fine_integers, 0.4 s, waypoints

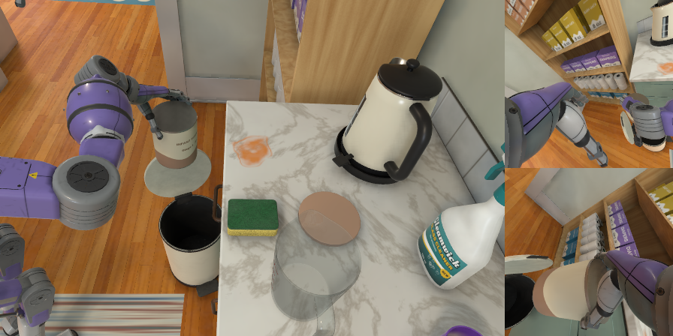R 599 -170 835, 14 -41 -90, 95 32 0, 96, tips 2 -2 123, 24 133 108, 4 125 115, -15 126 111. L 485 -29 1151, 0 0 -100, -100 0 0, 96, tips 15 12 123, 21 -106 124, 4 -106 125, -13 -107 122. Camera 253 -762 1448, 50 41 -76, 69 -72 6
59934,-16985,83456,15995,22387,-3697,9600,171,-162,12255,2413,13272,10791,442,12537,11502,-1510,12607,11135,48468,-2911,115087,22228,-22192,-12,9600,1507,1201,12308,2108,-10567,12423,399,-10621,12529,-1252,-10688,12155

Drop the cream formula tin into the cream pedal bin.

59949,-16967,74773,15963,22375,-3708,9600,25,3074,12357,2454,13253,10780,308,10310,12021,-1330,11187,11789,48401,-2901,115153,22232,-22194,1,9600,1507,1201,12308,2108,-10567,12423,399,-10621,12529,-1252,-10688,12155
